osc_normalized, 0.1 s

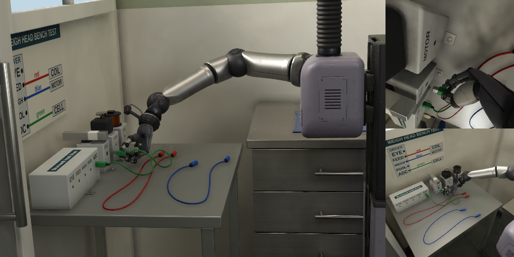R 633 4 931, 48 87 -9, -15 -2 -99, 7, tips 10 30 103, 20 48 106, 4 52 104, -9 36 47. Base. Camera 151 1747 1418, 15 -96 -23, -99 -15 -5

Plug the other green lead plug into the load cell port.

[-0.002, -0.001, -0.002, -0.006, 0.017, 0.002, 1.00, 0.000, 0.000, 0.000, 0.000, 0.000, 0.000, 0.000, 0.000, 0.000, 0.000, 0.000, 0.000, 0.000, 0.000, 0.000]
